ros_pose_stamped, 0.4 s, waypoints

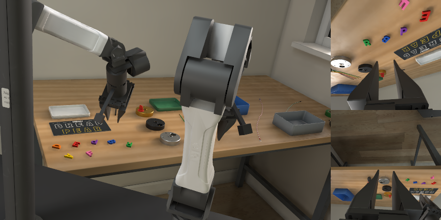R 303 -312 197, 34 14 -93, -47 88 -4, 26. L 437 7 113, 52 12 -85, -11 99 7, 30. Camera -518 -340 601, 90 18 -40, 25 -96 13
right_pose: {position: {x: 0.3030, y: -0.3123, z: 0.1968}, orientation: {x: -0.243, y: 0.952, z: 0.027, w: 0.184}}
right_gripper: {position: 0.0264}
left_pose: {position: {x: 0.4373, y: 0.0075, z: 0.1128}, orientation: {x: -0.043, y: 0.960, z: 0.049, w: 0.272}}
left_gripper: {position: 0.0300}

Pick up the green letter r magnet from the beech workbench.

right_pose: {position: {x: 0.3178, y: -0.2624, z: 0.1859}, orientation: {x: -0.345, y: 0.904, z: 0.058, w: 0.245}}
left_pose: {position: {x: 0.4613, y: -0.0419, z: 0.0836}, orientation: {x: -0.073, y: 0.924, z: 0.014, w: 0.375}}
